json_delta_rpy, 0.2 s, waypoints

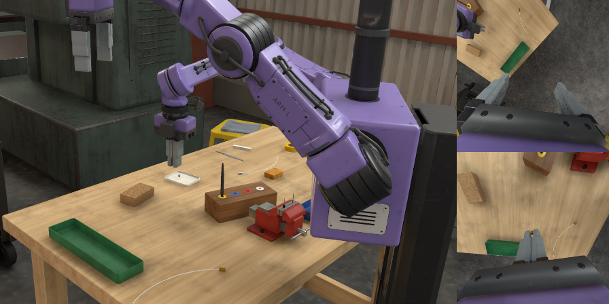R 479 -149 1042, 0 -1 -100, -96 28 -1, 5. L 569 122 1348, 0 0 -100, 0 100 0, 94. Base. Camera 165 1068 1559, 13 -92 -36, -99 -16 5

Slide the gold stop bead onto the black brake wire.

{"right": {"position": {"x": -2.9, "y": 16.2, "z": -0.2}, "rotation": {"roll": 0.6, "pitch": 0.3, "yaw": 0.4}, "grip": 0.00}, "left": {"position": {"x": -0.2, "y": -0.8, "z": 0.2}}, "base": {"forward": 0.3, "left": 0.0, "turn_left": 0.0}}
